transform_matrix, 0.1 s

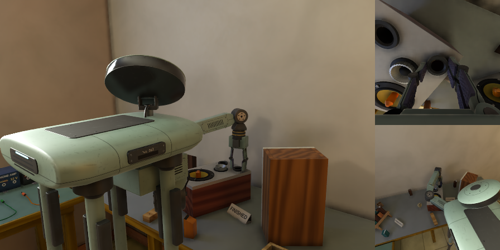R 748 62 175, -7 -2 -100, 28 -96 0, 48. Base. Camera -483 -776 701, 71 67 -21, 68 -73 -3
matrix: 0.957 0.283 -0.066 0.748 0.283 -0.959 -0.021 0.062 -0.069 0.001 -0.998 0.175; gripper: 0.048
base: 0.000 0.000 0.000

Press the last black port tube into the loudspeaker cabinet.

matrix: 0.957 0.284 -0.065 0.748 0.283 -0.959 -0.021 0.062 -0.069 0.002 -0.998 0.171; gripper: 0.039
